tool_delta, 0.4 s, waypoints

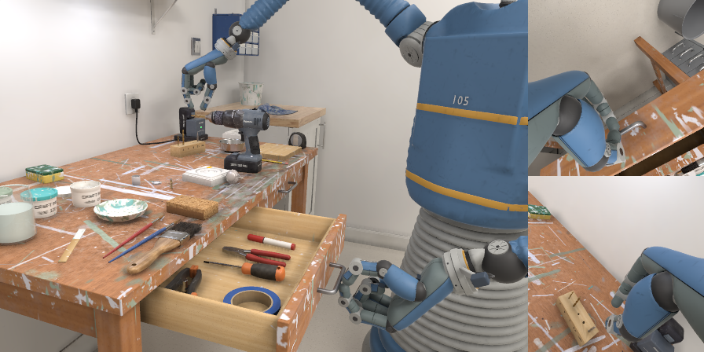R -254 176 1643, -6 100 2, -100 -6 2, 7, tips 26 51 198, 29 99 200, 10 70 120, -18 65 106. L 179 452 799, -92 -14 37, 14 -99 -5, 0, tips 29 -63 175, 34 -85 178, 11 -70 110, -18 -66 98. Camera 480, 1 27 96, 100 -3 0

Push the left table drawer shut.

R500500500500500500501t500500500i500500500m500500500r500500500 L500488583500500500500t500497499i501503499m500500496r500499497
